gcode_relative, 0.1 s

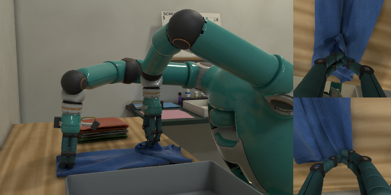R 654 -2 35, 11 1 -99, 5 100 1, 0, tips 0 -9 146, 12 5 147, -12 4 148. L 376 -67 60, 1 0 -100, 14 -99 0, 0, tips 0 8 146, 12 -4 148, -12 -4 147. Base. Camera 711 933 357, -30 -94 -14, -95 30 0

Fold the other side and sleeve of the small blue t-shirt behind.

T1 G91 G1 X-0.3 Y-0.8 Z-1.0 A0.5 B-0.1 C0.0 S0.0
T2 G91 G1 X-0.5 Y-1.8 Z-3.0 A0.5 B-0.2 C0.0 S0.0
